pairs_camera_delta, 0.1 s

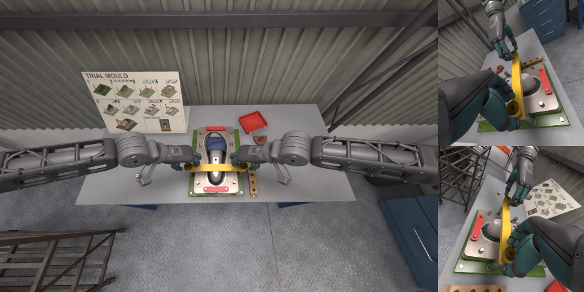R 95 77 565, 0 46 89, -94 -31 16, 43, tips 15 18 124, 23 75 125, 6 76 125, -10 41 66. L -120 76 563, 0 45 89, -93 32 -17, 43, tips 15 -18 124, 24 -76 126, 6 -76 126, -10 -40 66. Base. Head 0 63. Camera 672, 0 -45 -89

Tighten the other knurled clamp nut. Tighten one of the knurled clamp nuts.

R: position x=+0 y=-1 z=+0 rotation rx=+0.3 ry=-6.6 rz=-13.1 grip=-1 thumb thumb_x=+0 thumb_y=+0 thumb_z=+0 index index_x=+0 index_y=+0 index_z=+0 ring ring_x=+0 ring_y=+0 ring_z=+0 | L: position x=+0 y=+0 z=+0 rotation rx=+0.0 ry=-4.6 rz=-9.9 grip=-1 thumb thumb_x=+0 thumb_y=+0 thumb_z=+0 index index_x=+0 index_y=-1 index_z=+0 ring ring_x=+0 ring_y=+0 ring_z=-1 | base forward=+0 left=+0 turn_left=+0.0 | head pan=-0.1 tilt=+0.0
